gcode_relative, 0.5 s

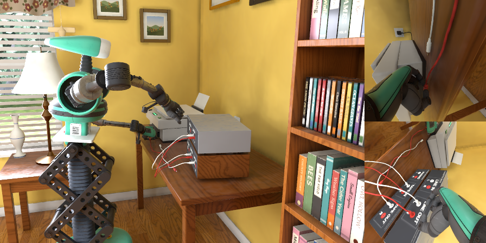R 507 -103 1018, 64 -26 -73, 15 97 -21, 12, tips 17 28 106, 18 66 107, 6 44 75, -10 40 66, -22 39 60. L 357 462 785, -3 77 -63, -100 -5 -2, 1, tips 17 -34 107, 19 -57 108, 7 -45 63, -10 -42 56, -22 -42 51. Base. Camera 315 -1656 1380, 12 97 -22, 99 -12 0

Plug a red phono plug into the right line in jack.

T1 G91 G1 X0.0 Y0.0 Z0.0 A0.0 B0.0 C0.0 S12.0
T2 G91 G1 X21.1 Y-54.3 Z72.4 A5.0 B-1.5 C-3.7 S0.0
T2 M100 (thumb) -1.0 1.4 -0.1
T2 M100 (index) -0.2 -0.5 0.1
